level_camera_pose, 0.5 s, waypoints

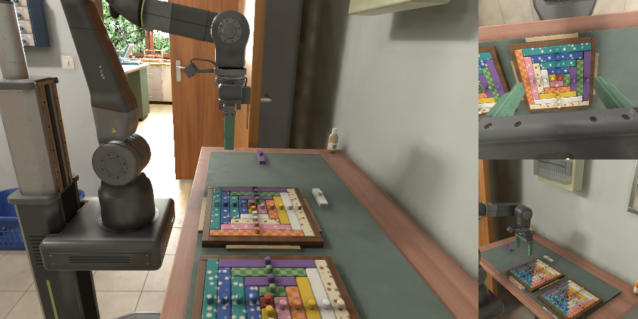R -16 206 684, 0 100 0, -3 0 100, 110. Base. Camera 427, 1 36 93, 100 -4 0
R496552421500600500497500600110 B500500500

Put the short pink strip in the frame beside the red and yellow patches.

done
